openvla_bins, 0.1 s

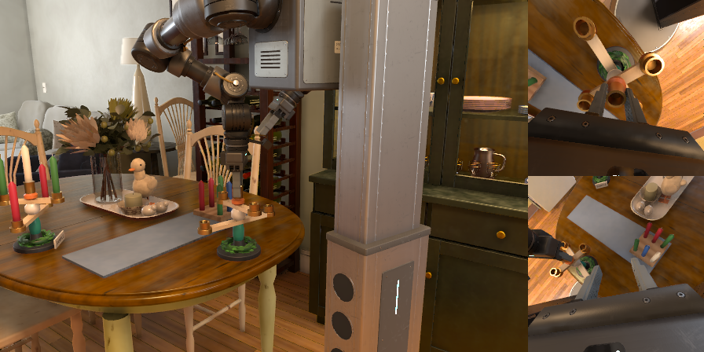R -6 -146 1449, -63 77 7, -18 -23 96, 53. L -74 43 1274, 1 97 23, -9 23 -97, 30. Base. Camera 525, 0 -97 -23

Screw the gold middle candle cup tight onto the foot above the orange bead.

128 128 128 128 128 128 123 128 129 128 128 131 129 41 128 128 128
